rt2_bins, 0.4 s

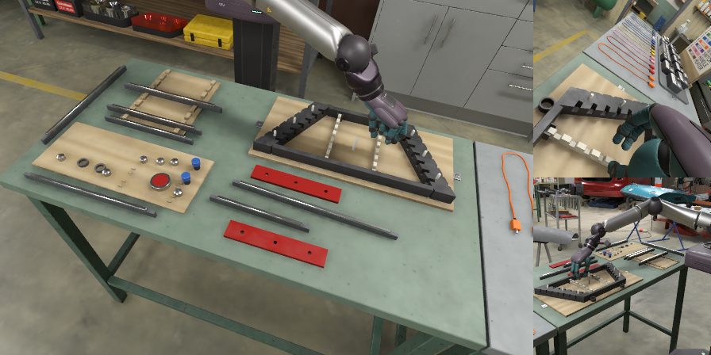R 476 540 938, -3 4 -100, 8 100 4, 21, tips 15 29 124, 24 64 125, 6 65 125, -10 40 65, -21 40 59. Base. Camera 1174 442 1525, -61 -17 -77, -32 95 4

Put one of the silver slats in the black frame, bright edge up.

0 168 96 139 125 129 74 200 128 128 128 128 128 128 128 128 128 128 128 129 128 127 129 128 128 128
